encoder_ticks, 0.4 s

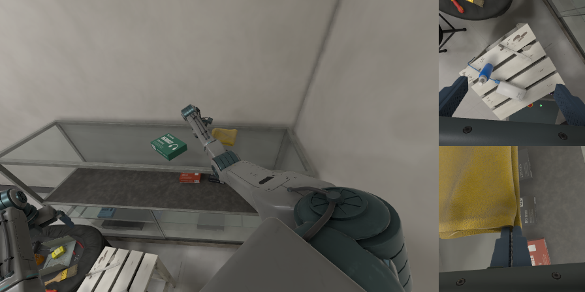R joints 56 16 46 -18 -102 129, 738 -521 1065, -10 -43 -90, -57 76 -30, 2. L joints 44 0 63 0 -107 0, 724 239 990, 0 0 -100, 0 -100 0, 110. Torso joints 894. Camera 121 -58 1617, 58 -52 -62, -67 -75 0
2686,2235,2574,1846,882,3513,2,2550,2048,2766,2047,829,2048,110,894

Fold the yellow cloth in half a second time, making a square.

2682,2233,2579,1844,883,3515,13,2550,2048,2766,2047,829,2048,110,894
